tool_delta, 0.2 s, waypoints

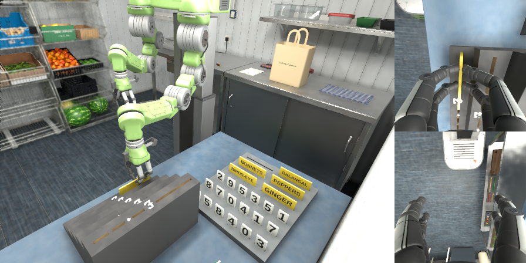R -350 516 1080, 0 100 0, 70 0 -72, 126, tips 18 -74 147, 18 74 147, -18 74 147, -18 -74 147. L -193 608 654, 2 100 -1, 72 -3 -69, 1, tips 18 9 144, 18 -8 144, -18 -8 144, -18 8 144. Base. Camera 678, 2 52 85, 100 -4 0

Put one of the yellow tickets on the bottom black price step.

R500500500500500500500 L500500500500500500501t500501500i500499500m500499500r500501500 B500500500
